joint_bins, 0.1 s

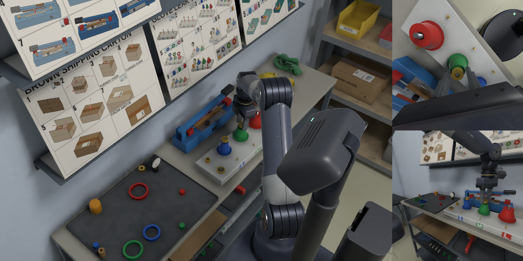R joints 43 48 68 0 64 76, 456 -366 963, 0 0 -100, -88 48 0, 39. Torso joints 541. Base. Camera -157 665 2114, 45 -54 -71, -77 -64 0

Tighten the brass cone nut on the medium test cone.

128 128 128 129 128 87 91 128 128 128 128
